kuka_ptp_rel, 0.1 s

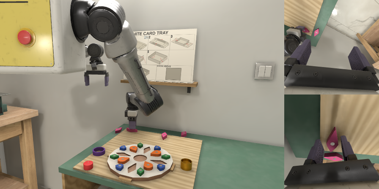R joints 30 22 -35 69 34 -86 -69, 548 -260 897, 0 0 -100, -100 -1 0, 44. L joints 73 7 -82 97 74 -98 88, 442 -76 1166, 0 0 -100, 0 100 0, 94. Torso joints 551. Base. Camera -552 -378 1290, 98 6 -18, 6 -100 1

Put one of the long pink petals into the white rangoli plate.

R: PTP_REL {A1 -0.13, A2 -0.20, A3 -0.13, A4 -0.86, A5 -0.13, A6 0.83, A7 -0.26}
